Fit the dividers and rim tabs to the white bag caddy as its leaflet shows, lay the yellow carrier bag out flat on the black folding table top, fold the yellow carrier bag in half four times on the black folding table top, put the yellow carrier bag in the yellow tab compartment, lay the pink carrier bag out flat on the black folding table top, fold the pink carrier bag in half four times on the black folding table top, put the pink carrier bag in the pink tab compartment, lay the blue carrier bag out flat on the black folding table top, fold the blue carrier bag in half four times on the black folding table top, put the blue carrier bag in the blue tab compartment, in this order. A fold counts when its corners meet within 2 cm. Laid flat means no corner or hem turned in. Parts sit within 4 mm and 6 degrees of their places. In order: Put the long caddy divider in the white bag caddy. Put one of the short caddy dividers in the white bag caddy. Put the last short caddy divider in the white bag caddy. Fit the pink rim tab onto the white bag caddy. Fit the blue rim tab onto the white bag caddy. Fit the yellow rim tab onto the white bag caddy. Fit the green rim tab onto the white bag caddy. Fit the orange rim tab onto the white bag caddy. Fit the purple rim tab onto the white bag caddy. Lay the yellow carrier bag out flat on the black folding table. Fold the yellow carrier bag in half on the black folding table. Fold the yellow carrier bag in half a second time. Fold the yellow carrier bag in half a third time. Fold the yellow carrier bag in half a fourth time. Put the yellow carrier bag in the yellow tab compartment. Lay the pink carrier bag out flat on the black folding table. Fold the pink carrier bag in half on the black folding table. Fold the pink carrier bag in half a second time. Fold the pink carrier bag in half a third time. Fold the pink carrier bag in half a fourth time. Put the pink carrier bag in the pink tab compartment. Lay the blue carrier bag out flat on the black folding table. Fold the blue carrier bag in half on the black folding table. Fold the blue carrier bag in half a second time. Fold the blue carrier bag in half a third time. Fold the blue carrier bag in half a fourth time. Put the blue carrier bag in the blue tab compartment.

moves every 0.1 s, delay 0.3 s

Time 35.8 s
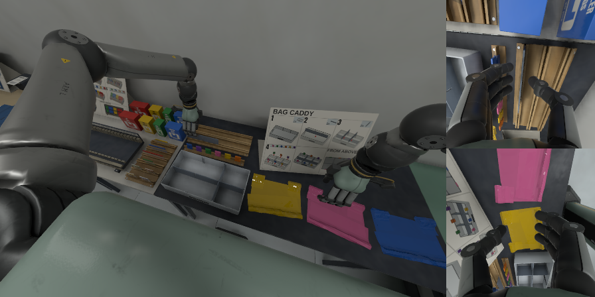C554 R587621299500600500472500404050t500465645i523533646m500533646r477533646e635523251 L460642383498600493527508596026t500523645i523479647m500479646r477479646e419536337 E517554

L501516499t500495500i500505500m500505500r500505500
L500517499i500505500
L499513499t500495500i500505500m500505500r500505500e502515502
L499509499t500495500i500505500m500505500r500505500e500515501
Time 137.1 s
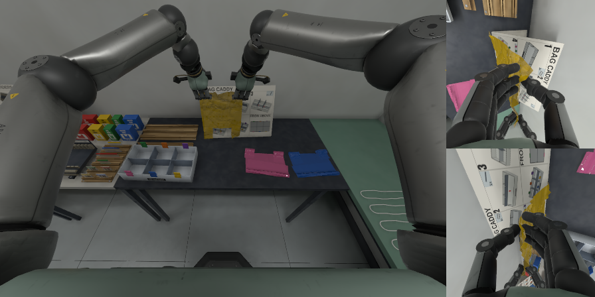C548 R514586412486585550502551414000t500491644i523511647m500507646r477510647e571519318 L477586412513586550499450586000t500509645i523490647m500492647r477490647e422532318 E500549

R500527473 L500527472
R500528472 L500528472
R500528472 L500528472
R500528471e510511500 L500528472500500500500
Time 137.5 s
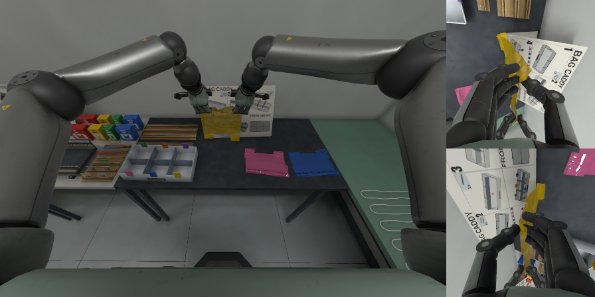C548 R514599401486585550502551414000t500491644i523511647m500507646r477510647e579523317 L477599400513585550499449586000t500509645i523490647m500492647r477490647e413538317 E500549

R501527472501500500500e510509499 L500527472501500500500
R500528471502500500500 L500528471502500500500
R500528471503500500500 L500527471503500500500
R500527472503500500500 L499527472503500500500
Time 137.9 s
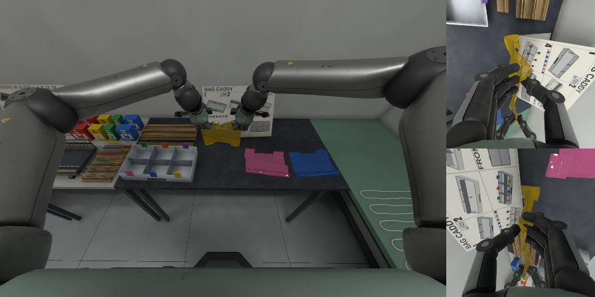C548 R514610391486585550502551414000t500491644i523511647m500508646r477510647e586528317 L477610390513585550498449586000t500509645i523490647m500492647r477490647e405545315 E500549

R501528471502500500500 L500528471503500500500
R500527472502500500500 L500527472502500500500
R500528471503500500500 L500528471502501500500
R500527471503500500500e500515502 L500527472503500500500
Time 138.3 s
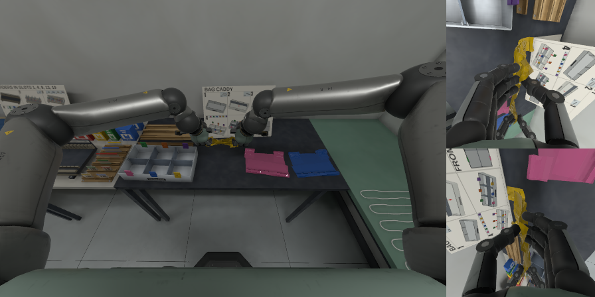C548 R515624377486583554502555416000t500491644i523511647m500508646r477510647e590533317 L477624377513583554498445584000t500509645i523490647m500492647r477490647e400553312 E500549

R500527471503500500500e499516502 L500528471503500500500
R500527472504500500500e498519502 L501527472504500500500
R500528471505499500500e497521503 L500527471505500500500
R500528470506499500500 L500528470506500500500
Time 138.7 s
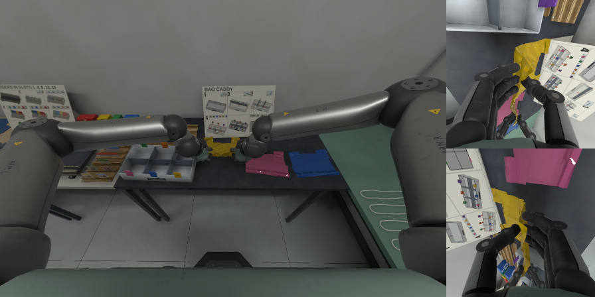C548 R515637365486581557501558419000t500491644i523511647m500508646r477510647e591540318 L478637364513581558499442582000t500509645i523490647m500492647r477490647e396560310 E500549

R500527470506500500500 L501528471507500500500e494519493
R500527471506500500500 L501527471507501500500
R500527472507500500500 L501526472506500500500
R500520479505500500500 L500520478504500499500
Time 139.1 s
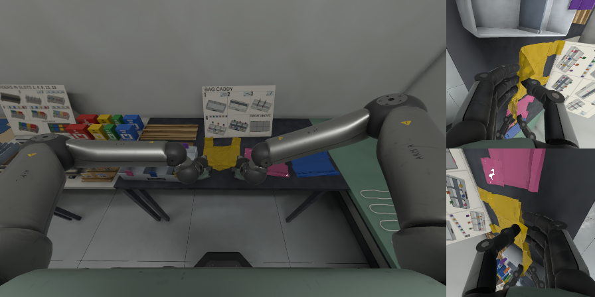C548 R515648354485577562502563423000t500491644i523511647m500508646r477510647e589549319 L478648354513577563499437578000t500509645i523490647m500492647r477490647e394569307 E500549

R501513485503500500500 L500513485503500499500
R500506491 L500506492502500500500
Ri500503500
R500501498i500509502 Li500497500m500503498
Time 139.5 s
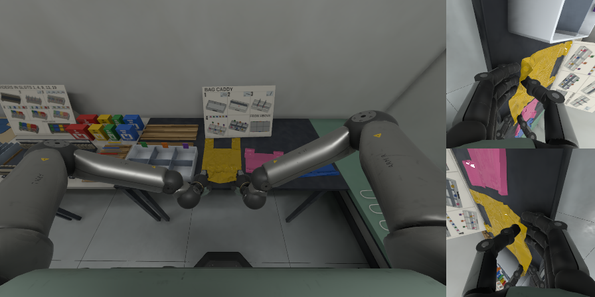C548 R516659343485571569502570429000t500491644i523511647m500508646r477510647e586560320 L478660342513571569499430572000t500509645i523490647m500492647r477490647e394573306 E500549

Ri500512503
Ri500513504
Rt500496501i500506502m500504501r500501500 Lt500503501i500496502m500498500r500499500
R500502496t500492501i500510502m500508501r500505500 L500501497t500508500i500491502m500493500r500496500
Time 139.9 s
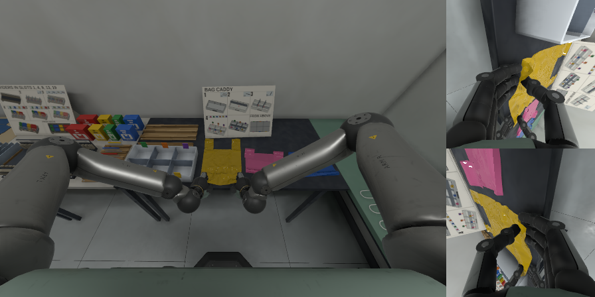C548 R516660342485570570502571430000t500491644i523506645m500508646r477510647e585561320 L478661341512570570499429571000t500509645i523493645m500492647r477490647e395572307 E500549

R500504494t500488501i500515502m500512501r500508500 L500502495t500513500i500486502m500488500r500492500
R500505492t500488500i500519502m500515500r500511500 L501503493t500512500i500482502m500487500r500490500
R500506489t500488500i500523503m500518501r500514500 L501505490t500512500i500475502m500483501r500488500
R500507487t500488500i500533503m500523502r500517500 L501506489t500511500i500470502m500479501r500487500
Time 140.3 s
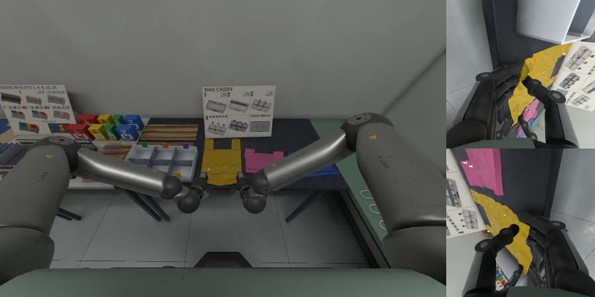C548 R516660342486570570502571430004t500487645i523506644m500509646r477511647e585561320 L478661341512570570499429571005t500513645i523493645m500491646r477489647e396572307 E500549

R500508488t500488500i500534503m500528502r500521501 L500507489t500512500i500466501m500474501r500484500
R500510487t500488500i500543501m500533501r500526501 L501508488t500512500i500460501m500470501r500479500
R500511486t500487500i500547500m500538501r500531501 L501509487t500513500i500458501m500464501r500475501
R501511489499500500500t500487500i500554498m500542499r500536499 L500508493t500513500i500455499m500471500r500478500
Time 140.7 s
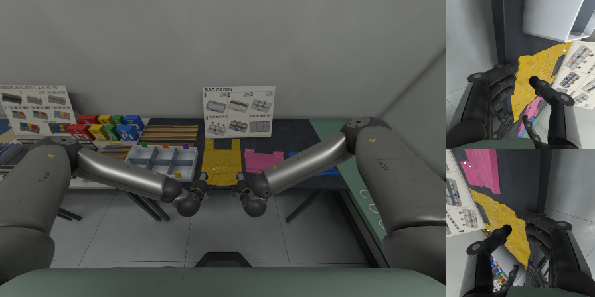C548 R516660340485570570501571430022t500475645i523512643m500515644r477518645e586564321 L478661339512570571499429570023t500524645i523487643m500484644r477482646e396572308 E500549

Rt500487500i500538498m500520500r500513500 L502499500t500513500i500489500m500492501r500488500
Ri500499501m500499501r500500501 Li500506502m500503501r500496500
Ri500484504m500490503r500493502 Li500513504m500507502
Ri500482504m500490502
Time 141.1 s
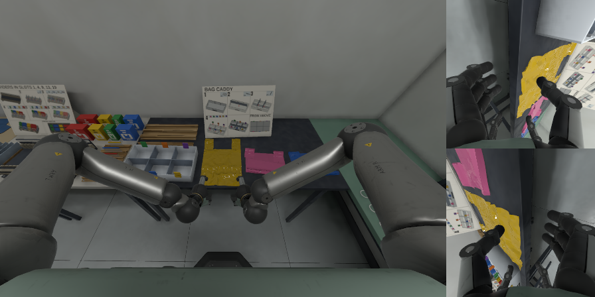C548 R516663335486570570502571429076t500460645i523559643m500554644r477551645e586567319 L478663334512570570499430571074t500540645i523443643m500448645r477456646e398571309 E500549

Ri500489502m500494501
R500500500
Rr500499500
hold
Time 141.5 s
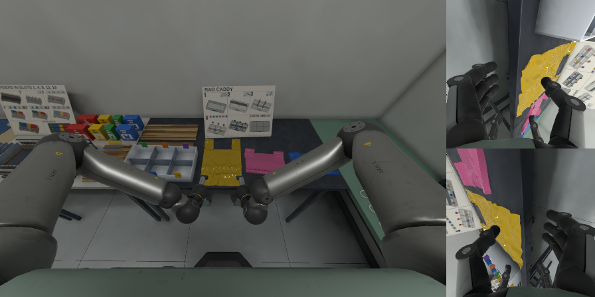C548 R516663335485570570501571430076t500453645i523549646m500548647r477547647e586567319 L478663334513570570499429571075t500546645i523453646m500454647r477454646e399571310 E500549

hold
R499499499
L501500500
hold
hold
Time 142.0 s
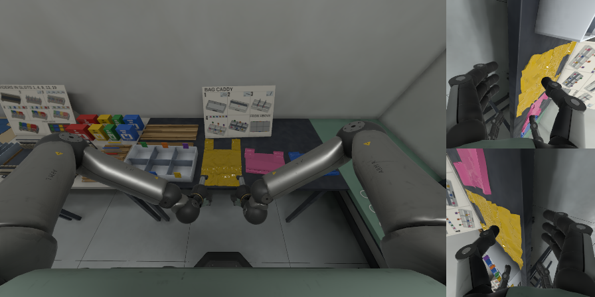C548 R516663335485570570501571430076t500452645i523546647m500546647r477546647e585567319 L478663334513570570499429571075t500547645i523454647m500454647r477454646e399571309 E500549

hold
R503503493 L500503492
R506506489 L500507489
R506507500 L501508502
R504508514 L501508515
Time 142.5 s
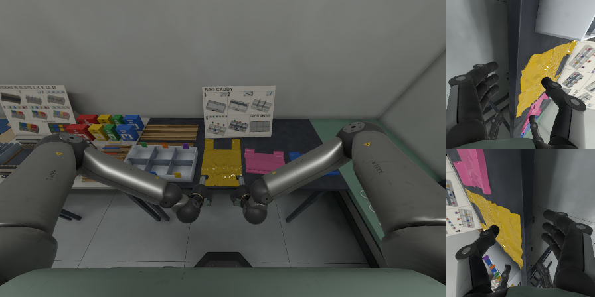C548 R516663335485570570501571430076t500452645i523546647m500546647r477546647e585567319 L478663334513570570499429571075t500547645i523454647m500454647r477454646e399571309 E500549

R502510514 L501511514
R501513507 L500514507
R501513501 L501512501
R500510499 L501510499
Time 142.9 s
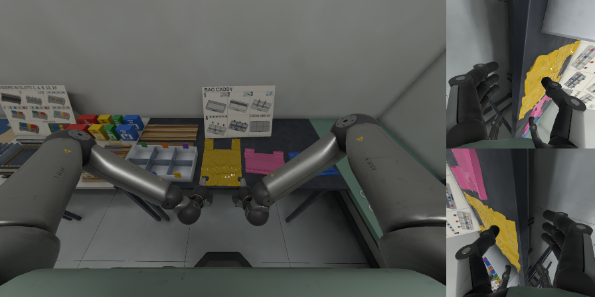C548 R518666335485570570501571430076t500452645i523546647m500546647r477546647e579562322 L478666335512570570499429571075t500547645i523454647m500454647r477454646e402570312 E500549

R500505498 L500506499
Rt500503500
R500502500t500505500 Lt500497500
Rt500506500 Lt500496500
